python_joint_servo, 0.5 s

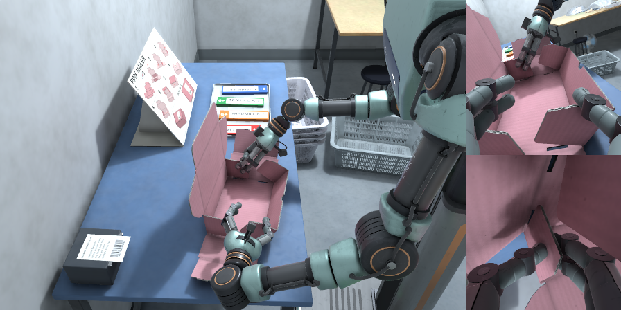R joints -17 -3 98 35 -45 -119, 458 -117 54, 62 44 -65, -29 90 32, 0, tips 0 -4 141, 12 9 147, -12 8 146. L joints 5 14 61 92 -95 -42, 396 125 104, -4 -99 -16, -95 9 -31, 63, tips 0 41 146, 12 -38 147, -12 -39 147. Torso joints 828. Base. Camera 312 783 877, 14 -75 -65, -99 -17 -2
right.servo_j([-0.293, -0.060, 1.718, 0.614, -0.792, -2.078])
right.gripper.move(0.000)
right.move_thumb(0.000, -0.004, 0.141)
right.move_index(0.012, 0.009, 0.147)
right.move_middle(-0.012, 0.008, 0.146)
left.servo_j([0.095, 0.239, 1.068, 1.613, -1.655, -0.736])
left.gripper.move(0.063)
left.move_thumb(0.000, 0.041, 0.146)
left.move_index(0.012, -0.038, 0.147)
left.move_middle(-0.012, -0.039, 0.147)
torso.move(0.828)
base.move(0.000, 0.000, 0.000)

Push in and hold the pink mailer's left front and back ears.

right.servo_j([-0.279, -0.060, 1.690, 0.605, -0.802, -2.075])
right.move_thumb(0.000, 0.009, 0.136)
right.move_index(0.012, -0.022, 0.127)
right.move_middle(-0.012, -0.018, 0.131)
left.servo_j([0.312, 0.202, 0.751, 1.540, -1.662, -0.829])
left.gripper.move(0.061)
left.move_thumb(0.000, 0.040, 0.145)
left.move_index(0.012, -0.039, 0.147)
